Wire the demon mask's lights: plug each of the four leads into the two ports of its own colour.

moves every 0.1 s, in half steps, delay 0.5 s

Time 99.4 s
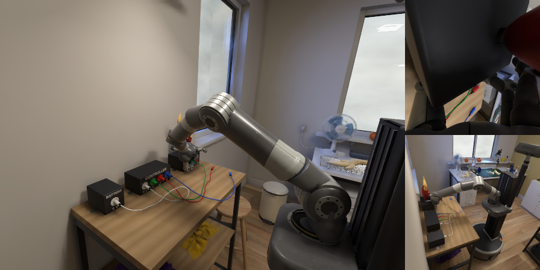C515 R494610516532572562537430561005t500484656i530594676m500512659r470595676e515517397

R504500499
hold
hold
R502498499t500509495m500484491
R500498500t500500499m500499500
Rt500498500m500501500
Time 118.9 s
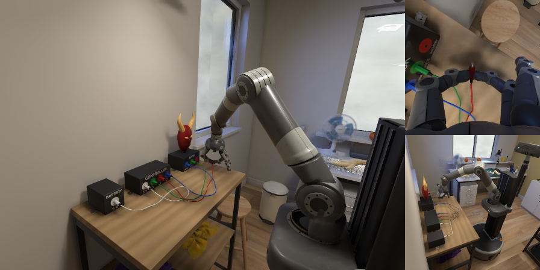C515 R521608514494596527600507497005t500484657i530600675m500512659r470598675e546494411

R496500506494448496500
R494500508490450501500
R493500511487454506500
R487502513486458509500
R480504515487466511500
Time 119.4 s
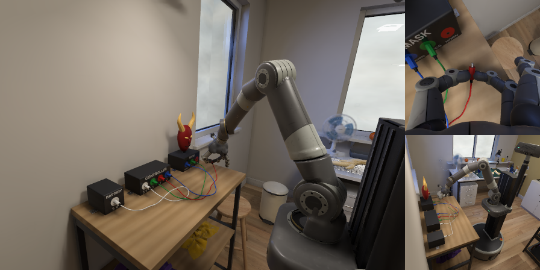C515 R519608515477589540589503545005t500484657i530598675m500512659r470596676e561487412

R475506519489474510500
R474508517494484506500
R475508515497492503500
R484504510
R493502504
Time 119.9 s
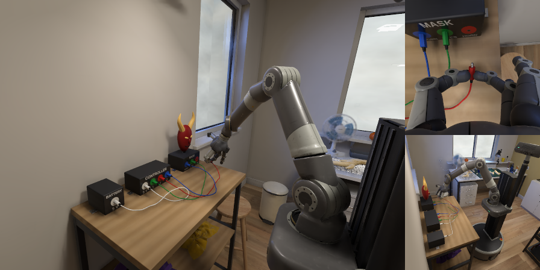C515 R517608517462591519560509579005t500484657i530595676m500512659r470595677e571492426

hold
R498500501
hold
R500500500
hold
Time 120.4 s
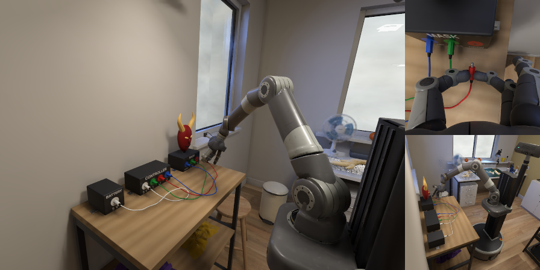C515 R510610521456589508548516586005t500484657i530595676m500512659r470595677e570498435

R499500503496500493500
R493500504491500486500
R487500506487500481500
R485502507483500476500
R482502510483500474500
R479504513485500474500
